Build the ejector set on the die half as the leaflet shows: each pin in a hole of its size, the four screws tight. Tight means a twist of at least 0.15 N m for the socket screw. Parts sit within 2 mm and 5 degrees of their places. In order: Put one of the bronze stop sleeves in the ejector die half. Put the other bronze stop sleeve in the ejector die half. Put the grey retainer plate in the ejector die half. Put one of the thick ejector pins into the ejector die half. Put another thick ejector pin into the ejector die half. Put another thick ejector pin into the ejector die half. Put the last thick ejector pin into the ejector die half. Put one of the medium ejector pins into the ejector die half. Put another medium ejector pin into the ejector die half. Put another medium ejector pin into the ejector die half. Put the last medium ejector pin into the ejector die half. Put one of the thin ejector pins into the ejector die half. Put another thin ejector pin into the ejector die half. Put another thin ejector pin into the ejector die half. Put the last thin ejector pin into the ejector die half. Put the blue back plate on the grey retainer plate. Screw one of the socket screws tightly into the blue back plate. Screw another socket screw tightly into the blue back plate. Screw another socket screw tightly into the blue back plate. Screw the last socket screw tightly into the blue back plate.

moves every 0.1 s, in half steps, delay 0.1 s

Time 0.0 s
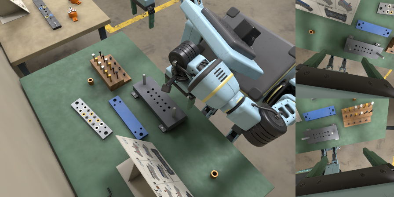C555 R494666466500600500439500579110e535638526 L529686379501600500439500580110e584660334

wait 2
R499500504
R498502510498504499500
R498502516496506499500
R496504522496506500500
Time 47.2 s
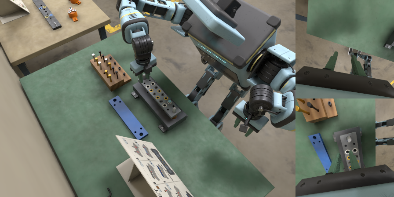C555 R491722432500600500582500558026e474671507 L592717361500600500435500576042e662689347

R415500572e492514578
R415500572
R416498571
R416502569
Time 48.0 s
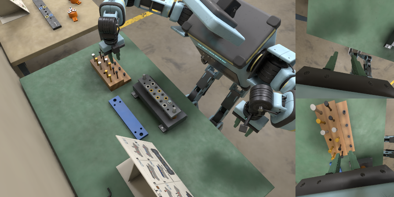C555 R454723464500600500582500558026e472680537 L592717361500600500435500576042e662689347

R453520539
R465538528
R478548518
R489548508
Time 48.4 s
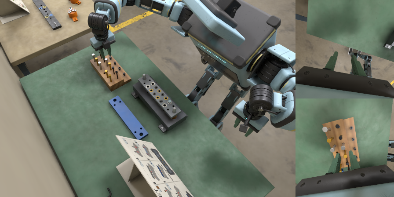C555 R443727473500600500582500558026e472684543 L592717361500600500435500576042e662689347

R496534503
R500516500
hold
hold
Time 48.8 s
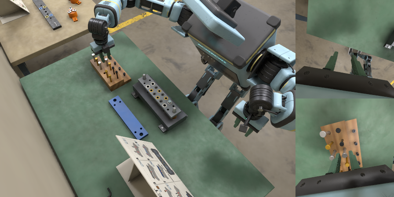C555 R441734474500600500582500558026e472687544 L592717361500600500435500576042e662689347

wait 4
R499500502
R499500502498500499474
hold
R500500500500500500500
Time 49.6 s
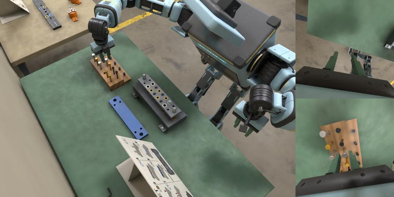C555 R441734474500600500582500558022e472687545 L592717361500600500435500576042e662689347

hold
R500496500
R500478500
R500454500
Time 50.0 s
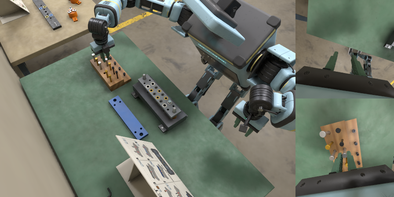C555 R441734474500600500582500558015e472687545 L592717361500600500435500576042e662689347

R500424500e504468491
R499404497e507456486
R502396496
R510400489
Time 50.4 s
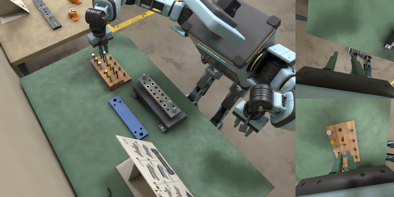C555 R441719474500600499582500558015e473681543 L592717361500600500435500576042e662689347

R533426467502500501500
R558456443
R573482431
R577496426e503476457
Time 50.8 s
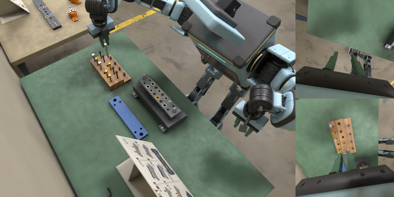C555 R448703467500600500582500558015e474673535 L592717361500600500435500576042e662689347

R577500426e504474453
R576498428e505476447
R577500426e506480441
R578500424e509480435
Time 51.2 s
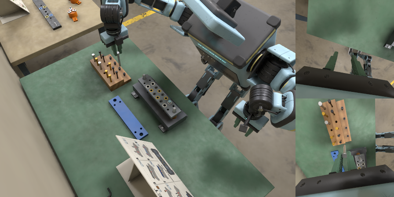C555 R465702451499600500582500558015e474668525 L592717361500600500435500576042e662689347

R577500426e512478433
R577500426e516480430
R577500426e519482427
R575500425e524482425
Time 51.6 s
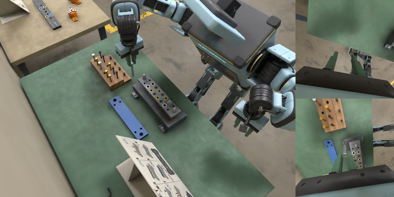C555 R482702435499600500582500558015e477663510 L592717361500600500435500576042e662689347

R576500428e530484423
R577498426e534488423
R577498426e540488420
R574500429e545490424
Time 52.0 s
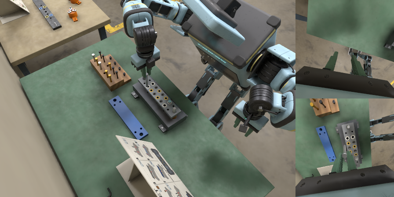C555 R499702418500600500582500558015e483660492 L592717361501600500435500576042e662689347

R566502436e542494434
R554504448
R538518463
R525532476
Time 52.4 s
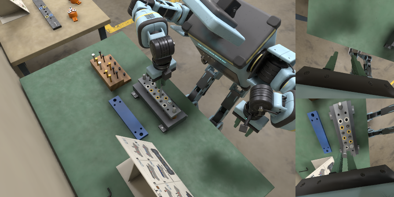C555 R513702404500600500582500558015e493658477 L592717361500600500435500576042e662689347

R512538488
R504536495
R500522500
hold
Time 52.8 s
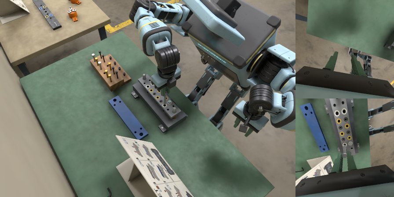C555 R517710400500600500582500558015e493662473 L592717361500600500435500576042e662689347

hold
R500500500
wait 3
R502502501
R502504501
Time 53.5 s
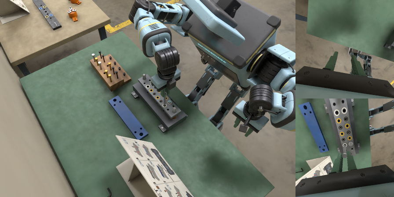C555 R517711401500600500582500558015e493662473 L592717361500600500435500576042e662689347

R500510500
R500518500
R500532500
R500544500
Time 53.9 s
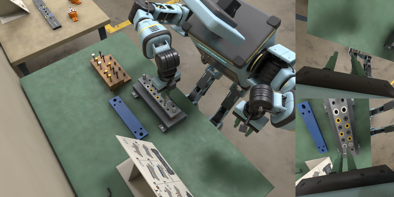C555 R517714401500600500582500558015e492663473 L592717361500600500435500576042e662689347

R500552500
R500554500e493516497
R500552500
R502546501
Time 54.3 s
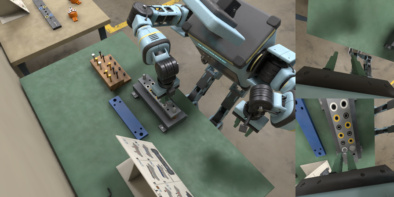C555 R517726400500600500582500558015e490667473 L592717361500600500435500576042e662689347

R502538501
R500526500
R500514500
hold
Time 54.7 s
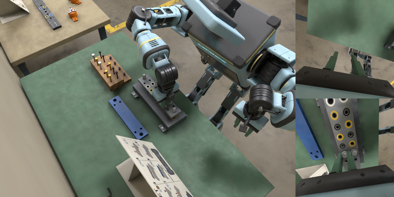C555 R517733400500600500582500558015e489671472 L592717361500600500435500576042e662689347

hold
R502500501500500500510
R502500501500500500505
R500500500
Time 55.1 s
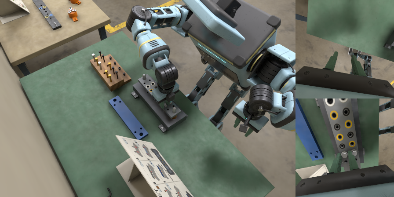C555 R517733400499600500582501558024e489671472 L592717361500600500435500576042e662689347

hold
R500490500
R500470500
R486454511500500500506
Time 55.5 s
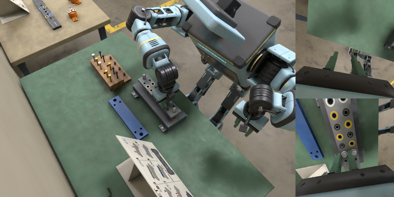C555 R517731401500600500582500558020e489671472 L592717361500600500435500576042e662689347

R462450529
R443462546
R428484559
R421498564e460502574
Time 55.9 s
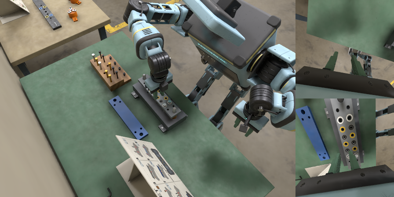C555 R508722408500600500582501558026e485667480 L592717361500600500435500576042e662689347

R418502565e465504574
R419500563e469508574
R419500563e473512571
R419498563e476514568
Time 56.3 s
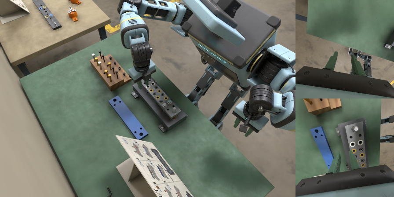C555 R490723422500600500582500558026e477668496 L592717361500600500435500576042e662689347

R421498564e480514570
R421502564e483516567
R418502565e488516563
R419500563e492514558
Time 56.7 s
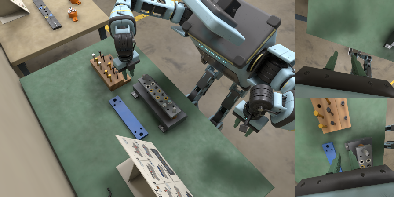C555 R472723437500600500582500558026e473672512 L592717361500600500435500576042e662689347

R419498563
R421500564
R419502563
R420500562
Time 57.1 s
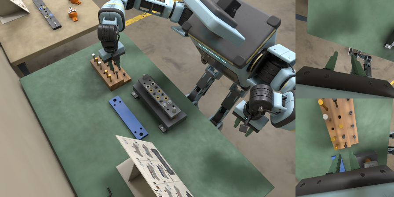C555 R455723451500600500582500558026e471675525 L592717361500600500435500576042e662689347

R423500561e502510534
R432504554e502506528
R445508545
R458522533
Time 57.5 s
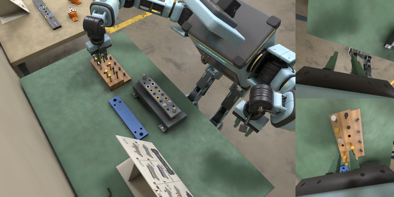C555 R439723463500600500582500558026e471678532 L592717361500600500435500576042e662689347

R468540525
R482546516
R492544507
R499530502
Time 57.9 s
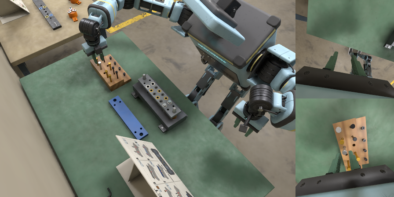C555 R433731468500600500582500558026e471682535 L592717361500600500435500576042e662689347

R501514498
hold
R500500500
hold
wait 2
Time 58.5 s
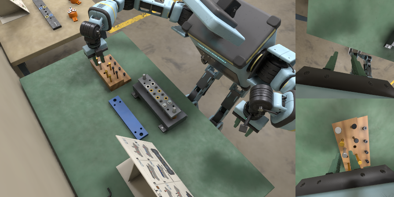C555 R433734468500600500582500558026e470684536 L592717361500600500435500576042e662689347

hold
R500500500500500500474
hold
hold
hold
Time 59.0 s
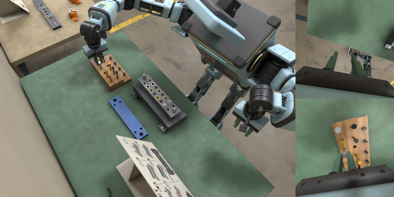C555 R433734468500600500582500558015e470684536 L592717361500600500435500576042e662689347

R500488500
R500468500
R501442498
R501418498e508464488
R501402498
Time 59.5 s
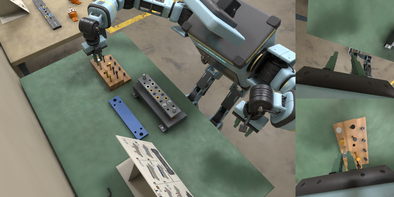C555 R433728468500600500582500558014e471682535 L592717361500600500435500576042e662689347

R504394497
R523410489
R553438472
R576466461
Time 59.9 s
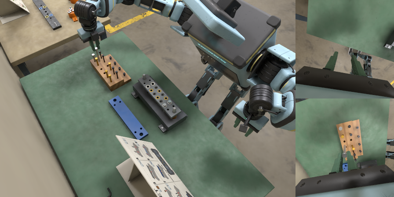C555 R435706467500600500582500558014e473673531 L592717361500600500435500576042e662689347

R589486453e509476491
R593498453
R593500453
R593500453
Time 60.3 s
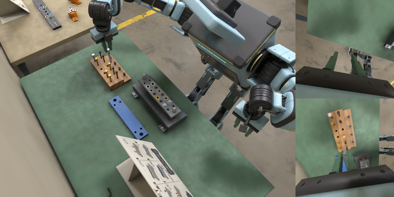C555 R454702458499600500582500558014e474668529 L592717361500600500435500576042e662689347

R594500452
R594500452e508478464
R591500452e513474459
R593500453e512476455
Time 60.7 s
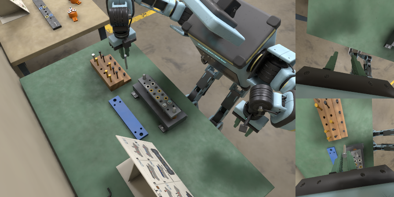C555 R474702447499600500582501558014e476665522 L592717361500600500435500576042e662689347

R593500453
R585500456e506496445
R573504462
R556512471
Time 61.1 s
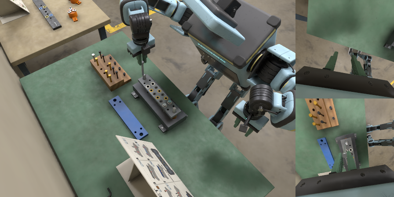C555 R494702437499600500582501558014e478661511 L592717361500600500435500576042e662689347

R538526480
R521536488
R508538497
R502528501
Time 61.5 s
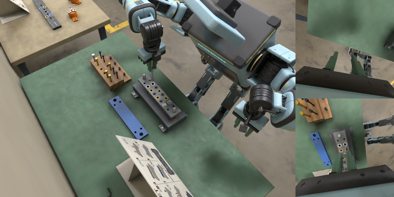C555 R503707432499600500582500558014e479662504 L592717361500600500435500576042e662689347

R500514500
hold
hold
hold
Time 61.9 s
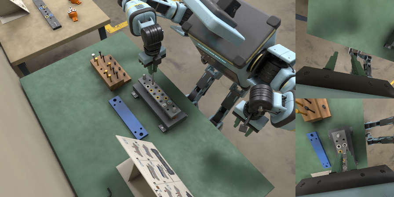C555 R503711432500600500582500558014e478663504 L592717361500600500435500576042e662689347

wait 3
R499498502
R499500502502500501500
R499508502
R500520500
R500534500
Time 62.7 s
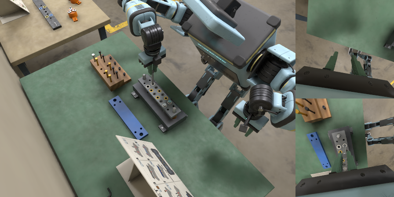C555 R503712432499600501582500558014e478664504 L592717361500600500435500576042e662689347

R500544500
R500550500e492516498
R500552500e492518498
R502552501e492520498
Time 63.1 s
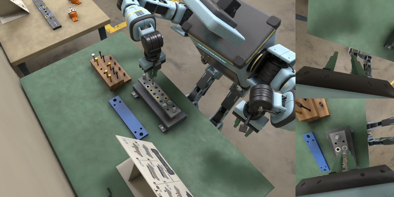C555 R503721432499600501582500558014e476667504 L592717361500600500435500576042e662689347

R502548501e494518495
R500538500
R500524500
R500512500
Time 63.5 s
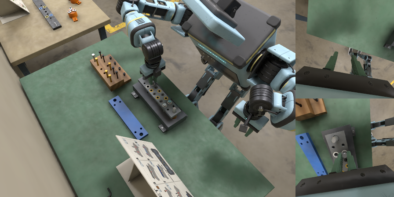C555 R503731432499600501582500558014e474671503 L592717361500600500435500576042e662689347

R500504500
hold
hold
R500500500500500500510
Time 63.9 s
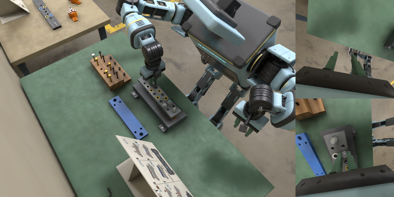C555 R503733432499600501582500558014e474672503 L592717361500600500435500576042e662689347

R500500500500500500505
hold
hold
R500496500
R500480500
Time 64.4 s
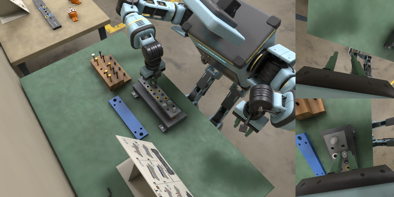C555 R503733432499600501582500558019e474672503 L592717361500600500435500576042e662689347

R496462503500500500507
R474452517
R450454531
R428472545
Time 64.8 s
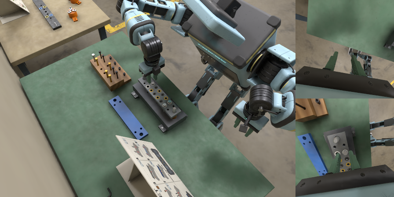C555 R501726433499600501582500558026e474670505 L592717360500600500435500576042e662689347

R418492552e489514570
R414502555500500500500e492516569
R413500554e492522567
R413500552500500500500e496520560
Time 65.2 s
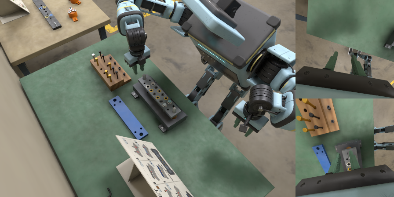C555 R484722444499600500582500558026e472672520 L592717361500600500435500576042e662689347

R414502555
R414500555
R415500553
R413500554
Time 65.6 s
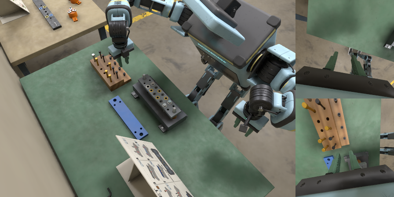C555 R465722456500600500582500558026e472677533 L592717361500600500435500576042e662689347

R413500552e504512533
R415500553499500502500e505506527
R414500555
R415500553
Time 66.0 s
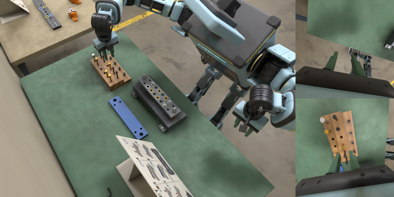C555 R446722468500600500582500558026e472680540 L592717361500600500435500576042e662689347

R420502548500500500500
R432508541
R447516532
R462530524
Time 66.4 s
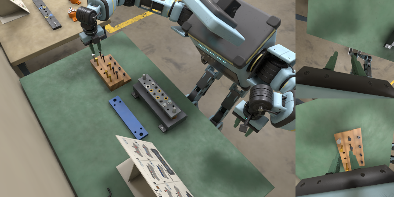C555 R429723479501600499582500558026e472683541 L592717361500600500435500576042e662689347

R474544517
R487546509
R496540503
R500524500
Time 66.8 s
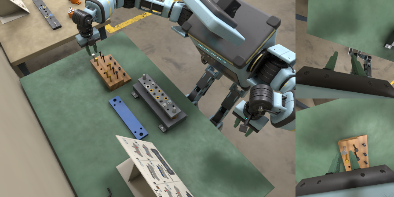C555 R423731483500600500582500558026e472687542 L592717361500600500435500576042e662689347

hold
hold
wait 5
R499500497500500500474
hold
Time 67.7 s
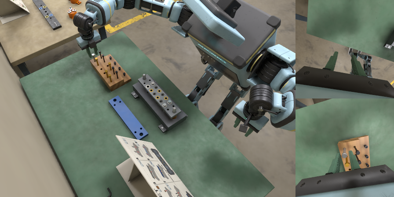C555 R423734483500600500582500558026e471688543 L592717361500600500435500576042e662689347

hold
hold
R500496500
R500478500e502484496
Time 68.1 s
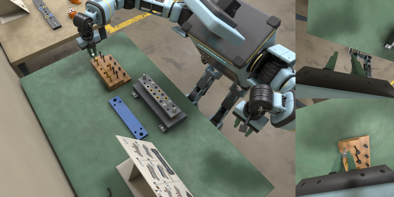C555 R423734483500600500582500558015e471688542 L592717361500600500435500576042e662689347

R500454500
R500426500
R500406500
R502396496
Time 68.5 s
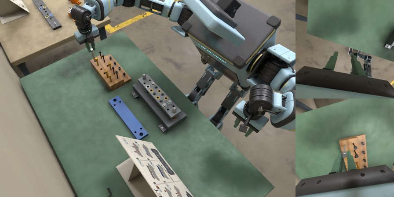C555 R423722483500600499582500558015e472684541 L592717361500600500435500576042e662689347

R511400490
R537424473
R563456455e507472490
R578480442e506478492
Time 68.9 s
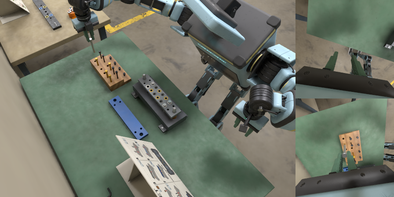C555 R428704479500600499582500558015e473676536 L592717361500600500435500576042e662689347

R585494438
R585500437
R585500437
R587500437
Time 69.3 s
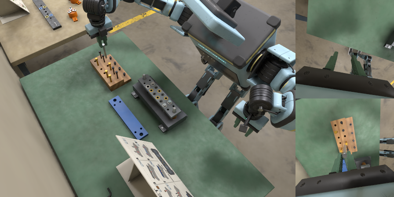C555 R447702465499600500582501558015e474672534 L592717361500600500435500576042e662689347

R587500437e503480466
R587500437e505476461
R585500438e506476454
R585500438e508478451
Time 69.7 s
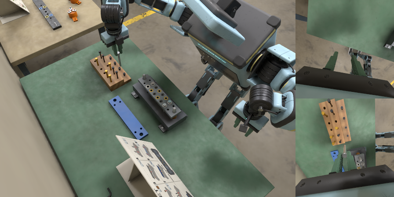C555 R466702451499600500582500558015e474668526 L592717361500600500435500576042e662689347

R585498438e509480444
R585500437500500500500e513478440
R584500440e517476437
R573502448e516482443
